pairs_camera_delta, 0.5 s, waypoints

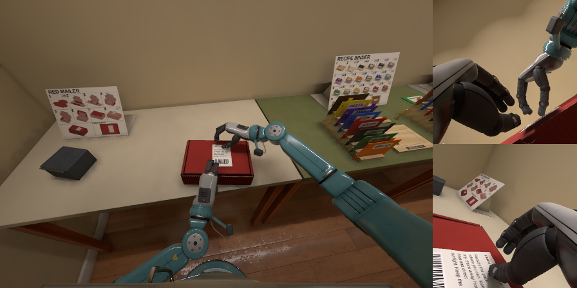R 16 -8 630, -57 51 64, -66 -75 1, 25, tips 12 25 125, 21 65 125, 4 65 125. L -4 88 530, 18 -38 91, 0 92 39, 14, tips 15 -33 125, 21 -61 125, 5 -61 125. Base. Head 0 48. Camera 566, 0 -67 -74

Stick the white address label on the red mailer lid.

R: position x=+1 y=+20 z=-17 rotation rx=+0.1 ry=+0.1 rz=-0.1 grip=+1 thumb thumb_x=+2 thumb_y=+1 thumb_z=+0 index index_x=+0 index_y=+0 index_z=+0 middle middle_x=+0 middle_y=+0 middle_z=+0 | L: position x=-109 y=-19 z=-17 rotation rx=+0.1 ry=+0.0 rz=+0.0 thumb thumb_x=+1 thumb_y=+0 thumb_z=+0 index index_x=+0 index_y=+0 index_z=+0 middle middle_x=+0 middle_y=+0 middle_z=+0 | base forward=+0 left=+0 turn_left=+0.0 | head pan=-0.1 tilt=+0.1
